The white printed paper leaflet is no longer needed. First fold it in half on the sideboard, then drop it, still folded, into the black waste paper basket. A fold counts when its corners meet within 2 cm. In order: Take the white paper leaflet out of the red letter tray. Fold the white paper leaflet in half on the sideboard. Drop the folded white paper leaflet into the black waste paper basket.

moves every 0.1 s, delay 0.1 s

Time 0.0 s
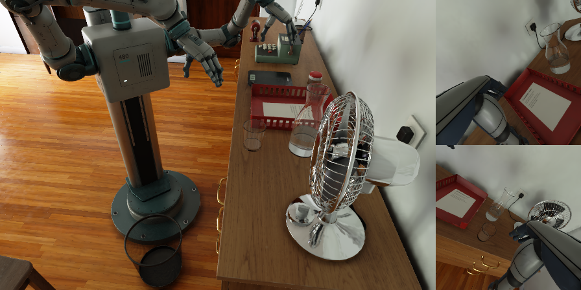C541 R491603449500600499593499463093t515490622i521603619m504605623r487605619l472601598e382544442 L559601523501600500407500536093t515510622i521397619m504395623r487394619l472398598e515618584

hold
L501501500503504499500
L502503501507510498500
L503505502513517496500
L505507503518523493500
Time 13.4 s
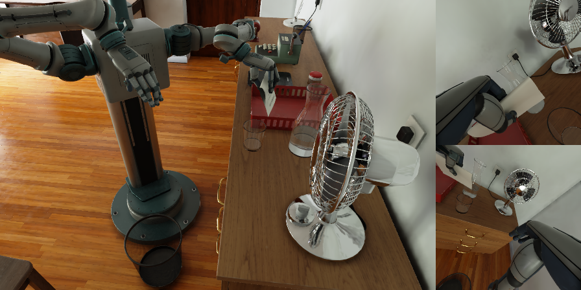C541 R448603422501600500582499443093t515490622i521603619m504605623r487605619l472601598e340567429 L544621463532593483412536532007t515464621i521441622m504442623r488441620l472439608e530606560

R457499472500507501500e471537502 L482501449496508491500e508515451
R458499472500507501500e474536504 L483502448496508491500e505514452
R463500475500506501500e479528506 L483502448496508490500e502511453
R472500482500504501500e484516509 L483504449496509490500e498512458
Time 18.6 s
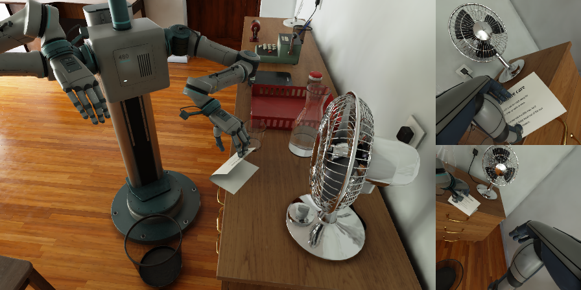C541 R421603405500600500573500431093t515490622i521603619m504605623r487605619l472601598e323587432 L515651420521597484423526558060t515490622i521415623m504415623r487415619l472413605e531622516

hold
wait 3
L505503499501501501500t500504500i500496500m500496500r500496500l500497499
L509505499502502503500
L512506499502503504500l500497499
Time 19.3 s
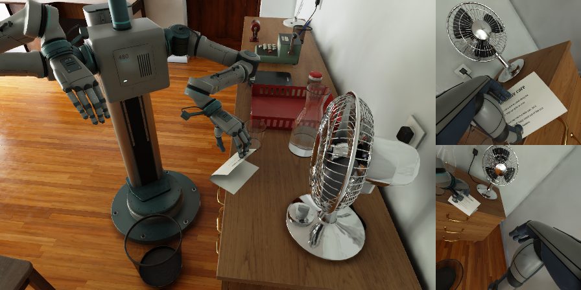C541 R421603405500600500573500431093t515490622i521603619m504605623r487605619l472602598e323587432 L516652420520597485423525559063t515491622i521413623m504413623r487413619l472412605e531623516

L512506498502503503500
L511508499502502503500e500508508
L510509500502502503500
L509509500502501502500
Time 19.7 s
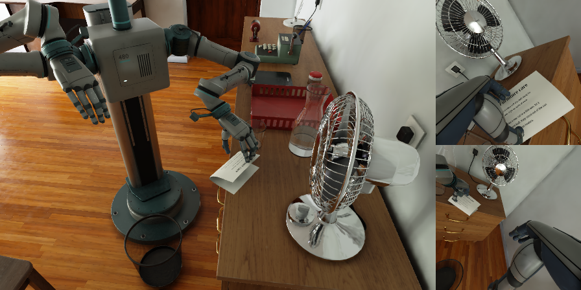C541 R421603405500600500573500431093t515490622i521603619m504605623r487605619l472602598e323587432 L521655420514598488424519563067t515494622i521411623m504411623r487411619l472410604e531625520

L508509501501500502500
L508510501501500502500
L507510501502500502500
L504506501
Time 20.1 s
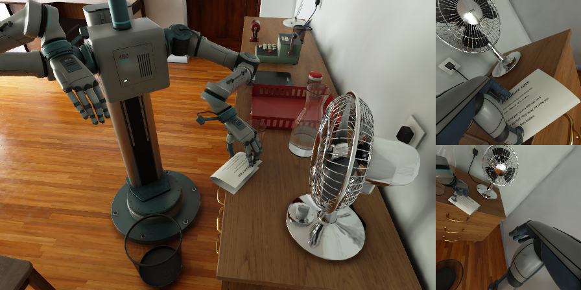C541 R421603405500600500573500431093t515490622i521603619m504605623r487605619l472601598e323587432 L524659420511599490424515564067t515494622i521411623m504411623r487411619l472410604e531626522

hold
hold
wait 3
L501500500
L501502500
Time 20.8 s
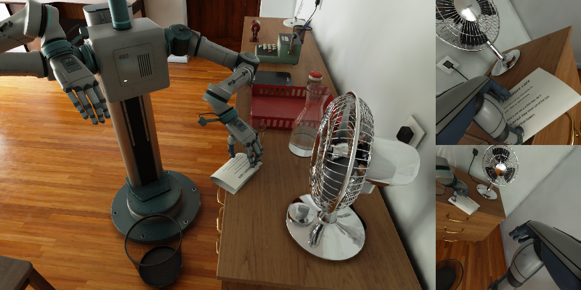C541 R421603405500600500573500431093t515490622i521603619m504605623r487605619l472602598e323587432 L525660420511599491424514564067t515494622i521411623m504411623r487411619l472410604e531627522

L501504499
L501505499
L501505499
L501505499
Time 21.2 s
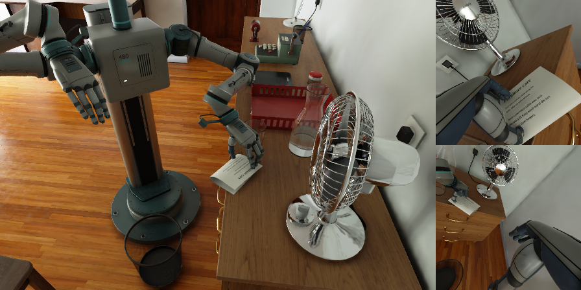C541 R421603405500600500573500431093t515490622i521603619m504605623r487605619l472601598e323587432 L525662420511599491424514564067t515494622i521411623m504411623r487411619l472410604e531627522

L501505499
L501504500
L500504500
L500505500
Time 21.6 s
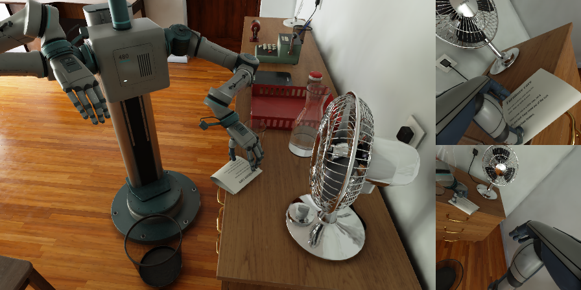C541 R421603405500600500573500431093t515490622i521603619m504605623r487605619l472602598e323587432 L525664420511599491424514564067t515494622i521411623m504411623r487411619l472410604e531628522

L500505500
L500505500
L500505500
L500500500
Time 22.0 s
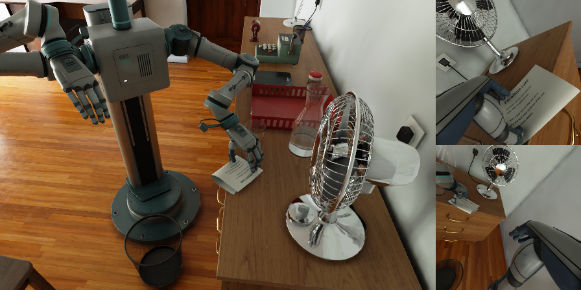C541 R421603405500600500573500431093t515490622i521603619m504605623r487605619l472602598e323587432 L525665420511599491424514564067t515494622i521411623m504411623r487411619l472410604e530628522

hold
hold
hold
hold
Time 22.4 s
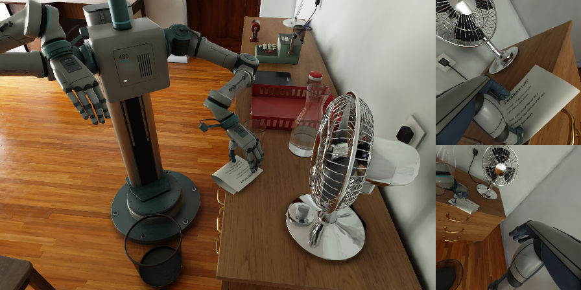C541 R421603405500600500573500431093t515490622i521603619m504605623r487605619l472602598e323587432 L525665420510599491424514564067t515494622i521411623m504411623r487411619l472410604e530628522

hold
L500502500
L500503500
L503503500
L506503498t501501500
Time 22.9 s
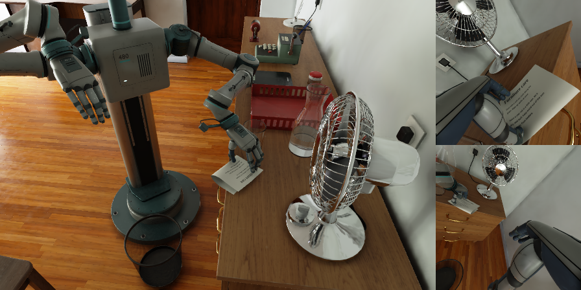C541 R421603405500600500573500431093t515490622i521603619m504605623r487605619l472602598e323587432 L525665420511599491424514564067t515494622i521411623m504411623r487411619l472410604e530628522

L510503497
L512503496
L512503496
L509503497
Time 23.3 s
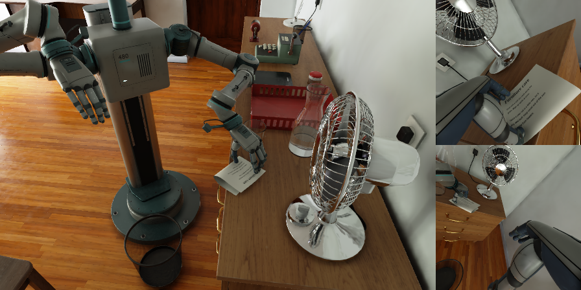C541 R421603405500600500573500431093t515490622i521603619m504605623r487605619l472602598e322587432 L529665419510599491424513564069t516495622i521411623m504411623r487411619l472410604e531628522

L506503498t499499500
hold
Lt498499500
hold
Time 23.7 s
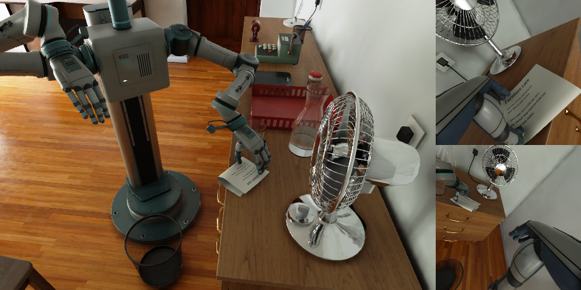C541 R421603405500600500573500431093t515490622i521603619m504605623r487605619l472601598e322587432 L531665418510599491424513564068t516494622i521411623m504411623r487411619l472410604e531628522

L501501500
L499494498
L497486495t498499501
L491485489t500500501
L487491485t501500500e495501482
L487498484
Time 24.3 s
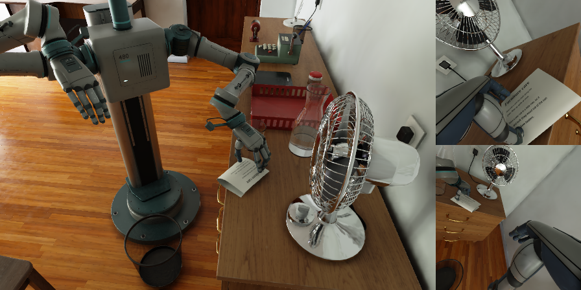C541 R421603405500600500573500431093t515490622i521603619m504605623r487605619l472601598e323587432 L529661416510599491424514564067t514494622i521411623m504411623r487411619l472410604e530626519

L489503486
L493507491
L496510497
L499512500
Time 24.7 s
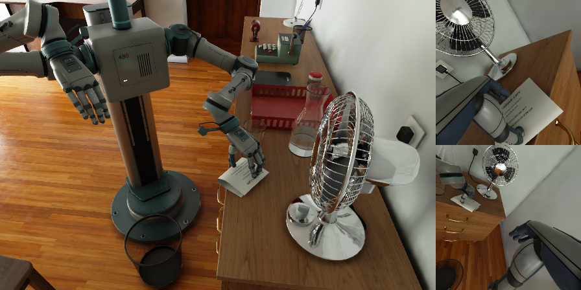C541 R421603405500600500573500431093t515490622i521603619m504605623r487605619l472602598e322587432 L525662410511599491424514564068t515494622i521411623m504411623r487411619l472410604e528627513

L500512500
hold
L500504500
hold
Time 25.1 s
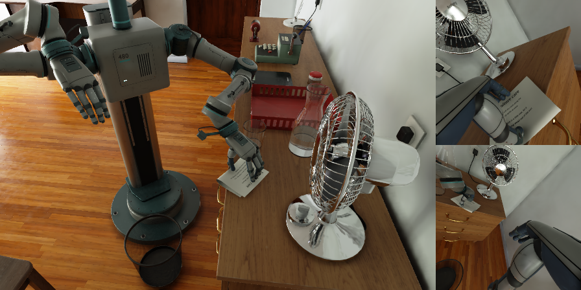C541 R421603405500600500573500431093t515490622i521603619m504605623r487605619l472601598e322587432 L525665410510599491424514564067t515494622i521411623m504411623r487411619l472410604e528629513

hold
L505504499
L510503499
L513504499
L513504499t499500500
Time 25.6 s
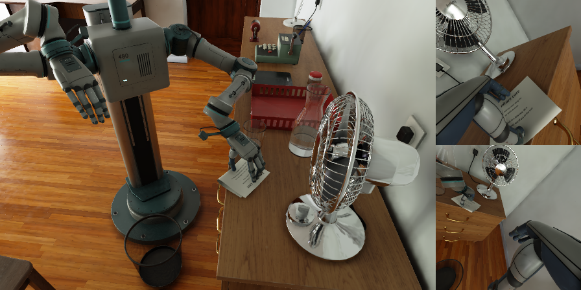C541 R421603405500600500573500431093t515490622i521603619m504605623r487605619l472601598e322587432 L526665410510599491424513564068t516494622i521411623m504411623r487411619l472410604e528629513

L513503499e500504503
L513503499
L508504499t498500500
L504502500
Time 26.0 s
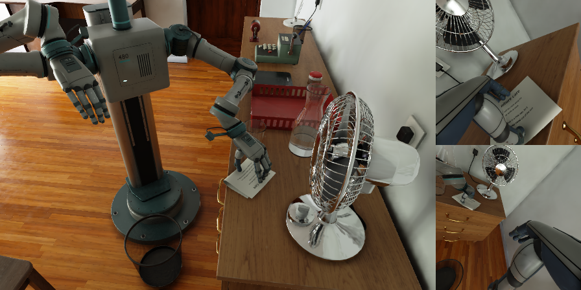C541 R421603405500600500573500431093t515490622i521603619m504605623r487605619l472602598e323587432 L531665409510599491424513564068t516494622i521411623m504411623r487411619l472410604e528629514

L500494498
L497485495t498500500
L490485488
L484492484
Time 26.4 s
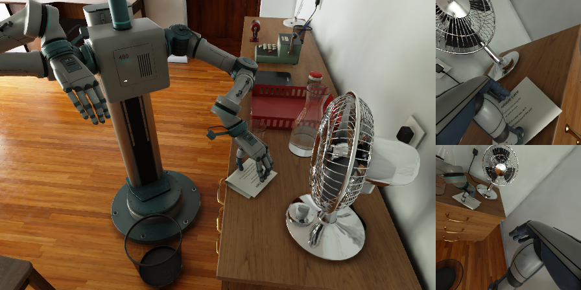C541 R421603405500600500573500431093t515490622i521603619m504605623r487605619l472602598e323587432 L531662407510599491424514564068t514494622i521411623m504411623r487411619l472410604e528627511

L483498482t501500500e491502480
L486502484
L491507489
L496510495
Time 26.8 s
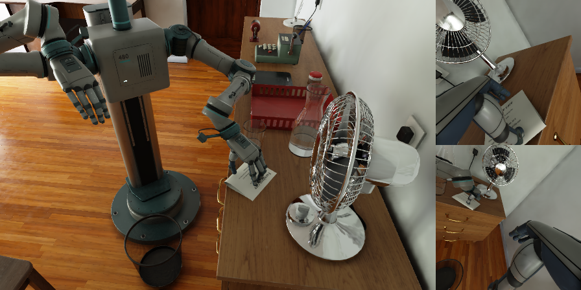C541 R421603405500600500573500431093t515490622i521603619m504605623r487605619l472602598e323587432 L525661401511599491424514564068t515494622i521411623m504411623r487411619l472410604e525627504

L499513499
L500513500
L500508500
hold
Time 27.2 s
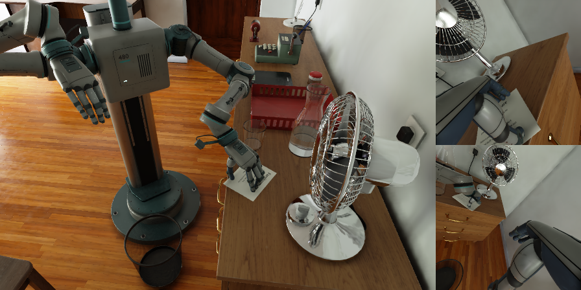C541 R421603405500600500573500431093t515490622i521603619m504605623r487605619l472601598e323587432 L524665399511599491424514564068t515494622i521411623m504411623r487411619l472410604e524629503

hold
hold
hold
L503493503
L506483508e505494506
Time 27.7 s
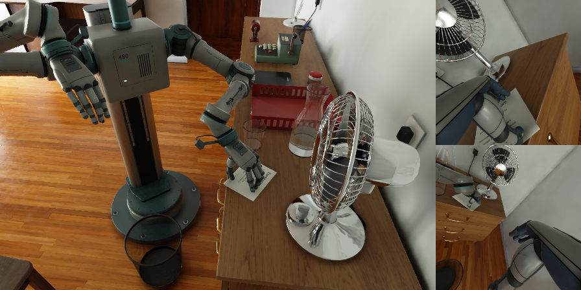C541 R421603405500600500573500431093t515490622i521603619m504605623r487605619l472601598e323587432 L524665400510599491424513564067t515494622i521411623m504411623r487411619l472410604e524629503

L513483516e509495516
L518491524e512497526
L521497527e512498529
L522499527e510499530
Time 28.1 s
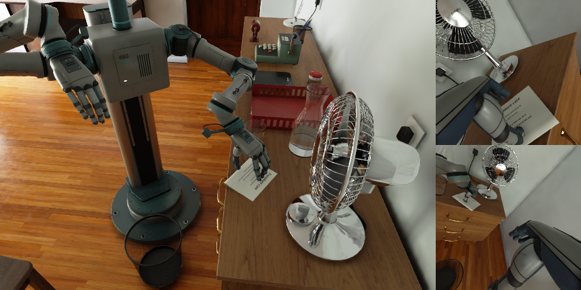C541 R421603405500600500573500431093t515490622i521603619m504605623r487605619l472601598e323587432 L531660409511599491424514564068t515494622i521411623m504411623r487411619l472410604e529627513

L520499525
L516499522
L510500513
L504500504
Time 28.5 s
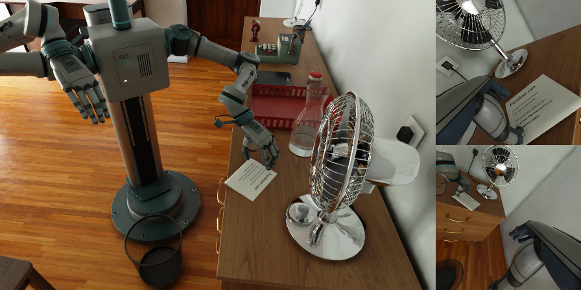C541 R421603405500600500573500431093t515490622i521603619m504605623r487605619l472602598e322587432 L538659418511599491424514564068t515494622i521411623m504411623r487411619l472410604e531626523

hold
hold
L500504500
L500508500
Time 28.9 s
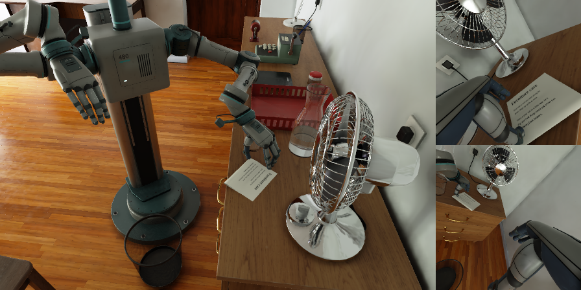C541 R421603405500600500573500431093t515490622i521603619m504605623r487605619l472602598e323587432 L538660418511599491424514564068t515494622i521411623m504411623r487411619l472410604e531626523

L500511500
L500511500
L500510500
L500508500
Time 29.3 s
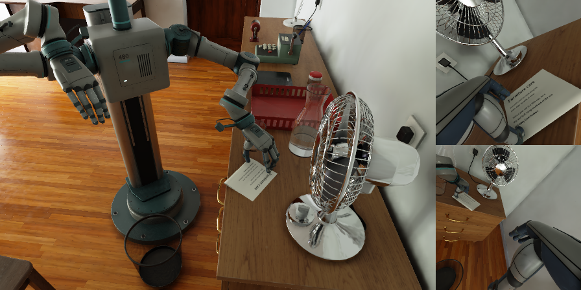C541 R421603405500600500573500431093t515490622i521603619m504605623r487605619l472602598e323587432 L538664418511599491424514564068t515494622i521411623m504411623r487411619l472410604e531627524

L499505500
L499502500
L495502500
L491502501
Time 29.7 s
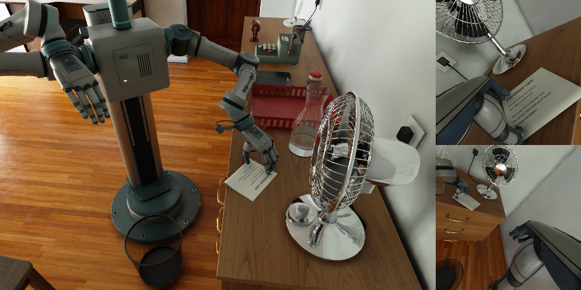C541 R421603405500600500573500431093t515490622i521603619m504605623r487605619l472602598e323587432 L537665418511599491424514564067t515493622i521411623m504411623r487411619l472410604e531627524

L488502501e499503499
L487501502e498505498
L487501502e499503499
L489501501t501502501
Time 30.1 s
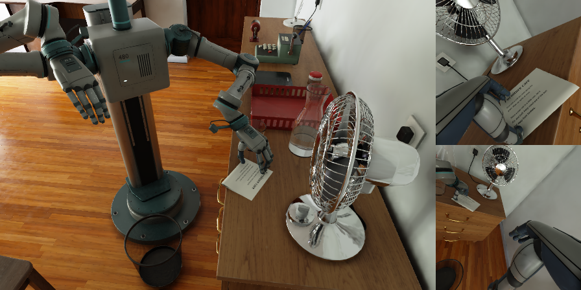C541 R421603405500600500573500431093t515490622i521603619m504605623r487605619l472602598e323587432 L532665419511599491424514564066t515493622i521411623m504411623r487411619l472410604e531628523

L493501500t501503501
L497500500
L499492501t501503500
L499482500
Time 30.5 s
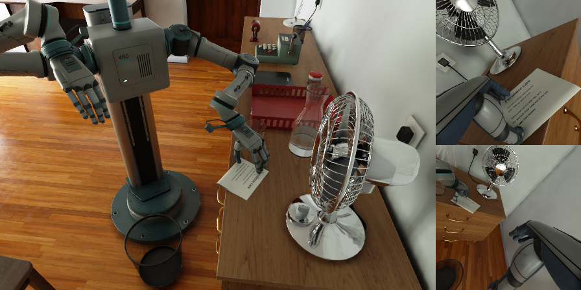C541 R421603405500600500573500431093t515490622i521603619m504605623r487605619l472601598e323587432 L530665419510599491424514564068t515494623i521411623m504411623r487411619l472410604e531628523

L494478498497499497500t500500499
L486481497495499494500t500499500
L476488495492499491500e498501492
L470494493490499488500e495505486
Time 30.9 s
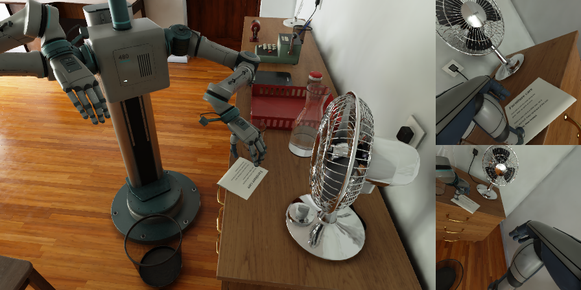C541 R421603405500600500573500431093t515490622i521603619m504605623r487605619l472602598e323587432 L524656417519597484425524562069t515495622i521411623m504411623r487411619l472410604e531626520

L466497491489499486500e494505481
L466497491489499486500e493503478
L466497491489499486500e491502475
L467498492489499487500e489502473
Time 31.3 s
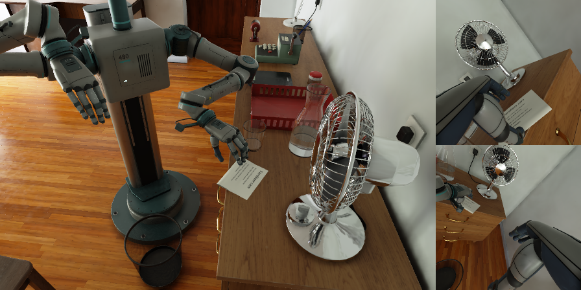C541 R421603405500600500573500431093t515490622i521603619m504605623r487605619l472601598e323587432 L512655413536589471431546556068t515495622i521411623m504411623r487411619l472410604e529627514

L470498492490499488500e488501473
L474499493492500490500
L485499496495500494500
hold
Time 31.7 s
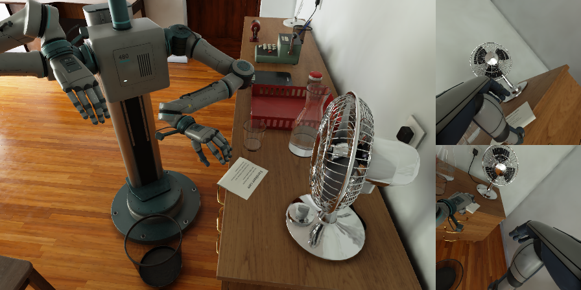C541 R421603405500600500573500431093t515490622i521603619m504605623r487605619l472602598e323587432 L500654410550577460440564547068t515495622i521411623m504411623r487411619l472410604e523627502

hold
hold
L500500500
hold
L500506499499499497500t500488499i500512500m500512500r500513500l500511503
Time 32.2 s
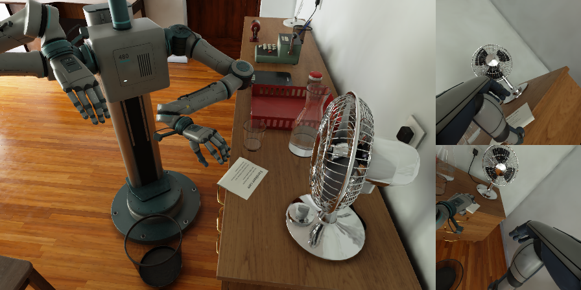C541 R421603405500600500573500431093t515490622i521603619m504605623r487605619l472602598e323587432 L500654410550576460440564547068t515495622i521411623m504411623r487411619l472410604e523627501

L501516497496497493500
L502524496493495490500t500489500i500511500m500512500r500513500l500510503e489510488
L502527495492494488500t500494500i500504500r500505500l500503501e485514486
L503524495493495489500i500504500m500504500r500503500l500503501
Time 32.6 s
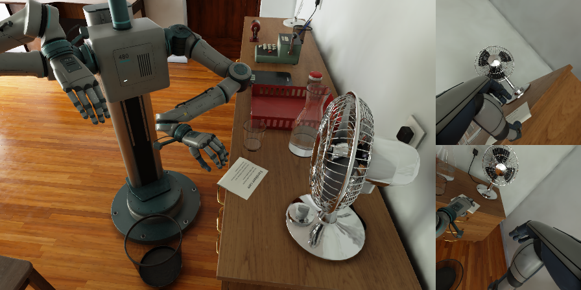C541 R421603405500600500573500431093t515490622i521603619m504605623r487605619l472602598e323587432 L501661409560568458445574539045t516483622i521423623m504424623r487424619l472421607e519631497

L505518494494497492500t499496500l500504501
L509512493496498495500t500503500i500504500m500502500
L511507492t500496498i500506499m500504499r500501500l500502500
L512504492500500500500t500498500i500502500m500501500
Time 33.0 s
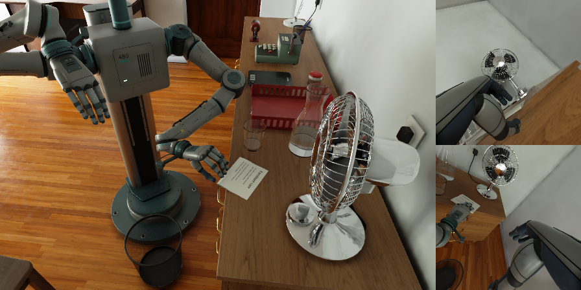C541 R421603405500600500573500431093t515490622i521603619m504605623r487605619l472601598e322587432 L504667406569557456452582531039t515480622i521426623m504426623r487426619l472424608e516633494

L512503492t500490499i500503500m500502500
L509502494t500499500i500499500m500499500
Lt500501500i500498500m500499500
L501500500t500503501i500497500
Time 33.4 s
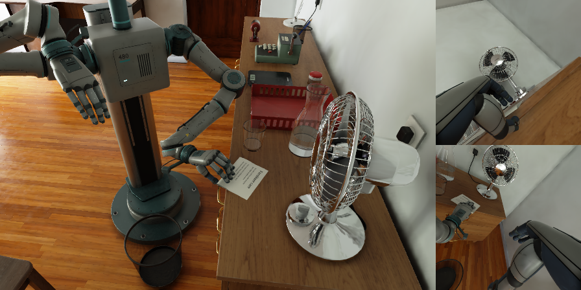C541 R421603405500600500573500431093t515490622i521603619m504605623r487605619l472602598e322587432 L509668403569557456452582531030t515475621i521430623m504429623r488426619l472425608e516633494

hold
hold
Lt500489500i500511500m500511500r500511500l500512500
Lt500487500
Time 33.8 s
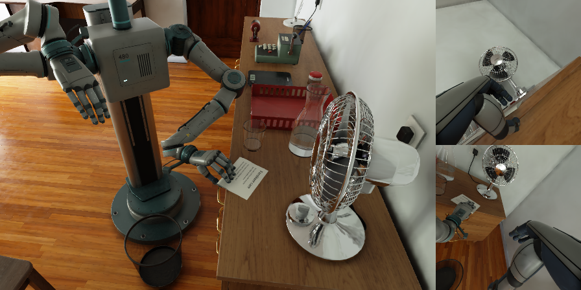C541 R421603405500600500573500431093t515490622i521603619m504605623r487605619l472602598e322587432 L509668403569558456452582532035t515478622i521427623m504428623r488427619l472425608e516633495

Lt500487500i500513499m500512500r500512500l500511500
Lt500498499i500503500m499500500l500505500
Lt501493497i500505499m500501499r500506500l500505500
Lt500500499i500501500m500501500r500506500l500506500
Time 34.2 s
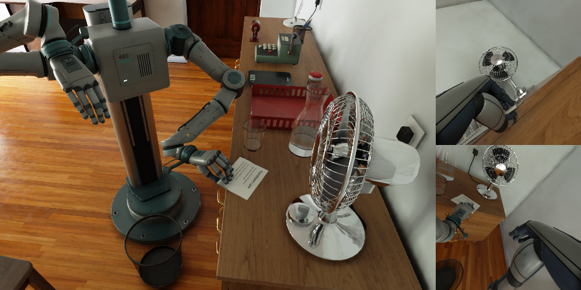C541 R421603405500600500573500431093t515490622i521603619m504605623r487605619l472602598e322587432 L509668403569558456452582532012t515466622i521440622m504438623r487440619l472438608e516633495

Lt500493498i500505499m500504499
Lt501489496i499507498m500505499
Lt502485494i499509497m500505498
Lm500505499r500502500l500502500
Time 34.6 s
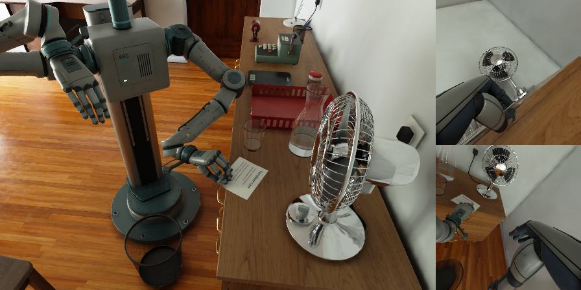C541 R421603405500600500573500431093t515490622i521603619m504605623r487605619l472602598e322587432 L509668403569558456452582532000t516458619i521445621m504442622r487445619l472443608e516633495

hold
Li500507498
L499496501
L496489502
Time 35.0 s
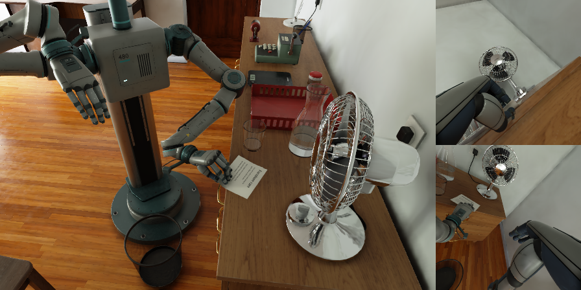C541 R421603405500600500573500431093t515490622i521603619m504605623r487605619l472602598e322587432 L509668403569558456452582532000t516457619i521444621m504445621r487447619l472445607e516633495

L493485504t501490496i500508497m500502499r500502500l500501500e503496501
L490486507t501492498i500506498m500502500l500502500e502498501
L484488511t500495499i500505499m500501501
L476491515t500496499
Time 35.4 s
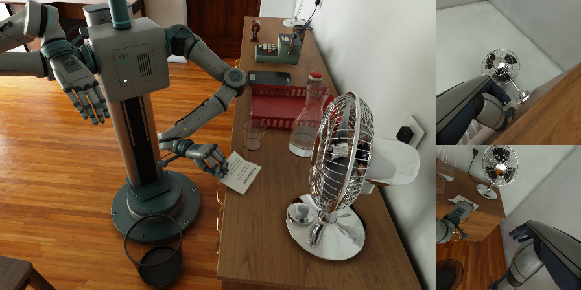C541 R421603405500600500573500431093t515490622i521603619m504605623r487605619l472601598e322587432 L505662405569558456452582532000t516457619i522444621m504445622r487448619l472446607e517632495

L473494517t500497499i499505499
L477496515t500498500r500502500l500501500e495506497
L485498509t500499501i499503499e496511501
L493499504t500500501e498507502
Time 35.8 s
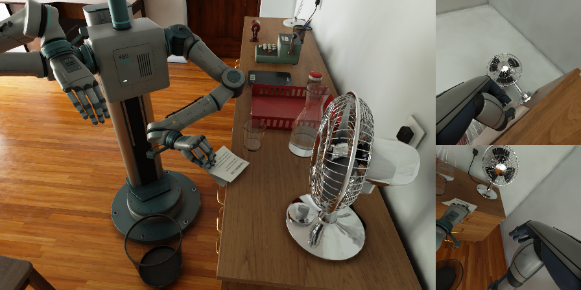C541 R421603405500600500573500431093t515490622i521603619m504605623r487605619l472601598e323587432 L495660412569557456452582531000t516458620i521444621m504445623r487449620l472447607e516631493

Lt500501500i500502499l500501500
L501500500500500500500r500501500
hold
L500500500t500500501i500501500
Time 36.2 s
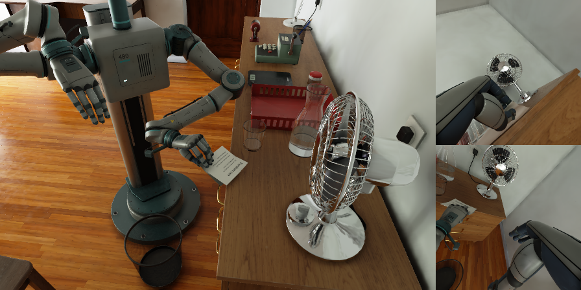C541 R421603405500600500573500431093t515490622i521603619m504605623r487605619l472602598e322587432 L494660412569558456452582532000t515460621i521446621m504446622r487450620l472448607e515633493

hold
hold
Ll500501500
Lr500501500
L494500502501502500500e500505503
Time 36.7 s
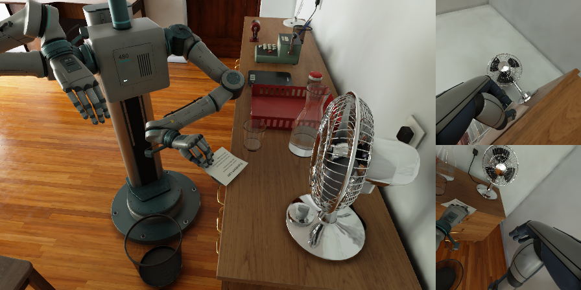C541 R421603405500600500573500431093t515490622i521603619m504605623r487605619l472602598e322587432 L494660412569558456452582531000t515460622i521446621m504446622r487451620l472448607e515633493

L482501507502506501500e499515509
L470503513504510502500e497523513
L460504517505514502500e496519511
L456507518506516502500e497511505
